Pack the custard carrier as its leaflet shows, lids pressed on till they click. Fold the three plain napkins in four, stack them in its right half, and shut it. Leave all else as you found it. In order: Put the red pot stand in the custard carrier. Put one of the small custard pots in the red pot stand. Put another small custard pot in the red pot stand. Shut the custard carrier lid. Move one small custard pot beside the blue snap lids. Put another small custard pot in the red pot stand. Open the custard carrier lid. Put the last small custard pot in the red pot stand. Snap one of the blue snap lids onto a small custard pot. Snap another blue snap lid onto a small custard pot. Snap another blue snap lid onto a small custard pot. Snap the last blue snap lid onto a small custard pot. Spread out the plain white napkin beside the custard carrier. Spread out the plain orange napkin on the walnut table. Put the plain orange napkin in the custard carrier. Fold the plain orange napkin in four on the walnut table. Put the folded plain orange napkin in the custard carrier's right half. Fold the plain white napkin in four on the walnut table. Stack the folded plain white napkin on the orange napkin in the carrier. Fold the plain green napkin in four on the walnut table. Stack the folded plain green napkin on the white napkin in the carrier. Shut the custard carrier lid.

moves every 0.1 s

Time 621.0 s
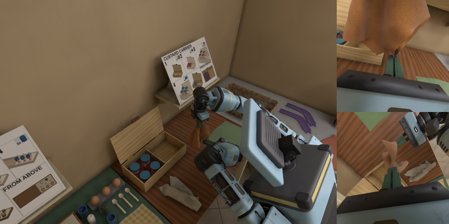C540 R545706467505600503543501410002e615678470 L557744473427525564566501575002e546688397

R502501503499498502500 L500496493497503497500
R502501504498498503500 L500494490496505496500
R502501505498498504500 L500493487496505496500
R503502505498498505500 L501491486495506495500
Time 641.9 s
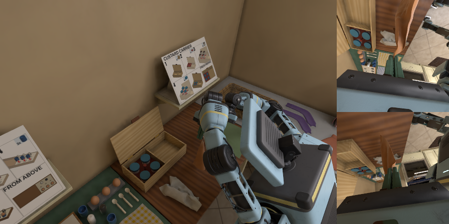C540 R576719466467575443584495446002e664710511 L542696434478594475575500434002e550655372

R507491504507503496500 L503508494
R506491504507503496500 L502509494
R506491504508503495500 L502509493
R506492503508503495500 L503510493499500500500
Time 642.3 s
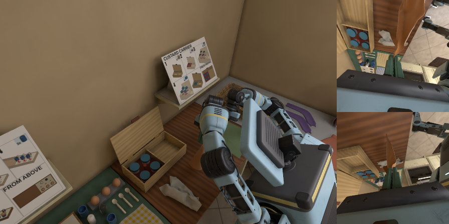C540 R579715467470583453581496441002e664704510 L543700432478594475575500434002e547655369

R506492503508504496500 L503511493
R505491503507504496500 L502511493
R504490502507503495500 L502511493e490505494
R503491502508503495500 L502511493e489507496
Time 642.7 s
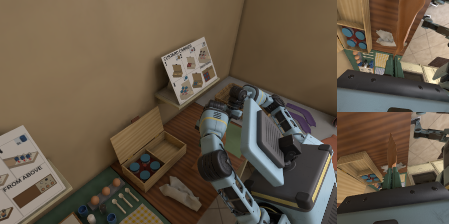C540 R581711468474590465578498437002e662698509 L544705428478594474575500434002e544656366

R503492502508503496500 L502510494e490506496
R503493501506502497500 L502508495500500501500e494504497
R503494501504502497500 L502507496
R502496501503502498500e498491497 L501505497
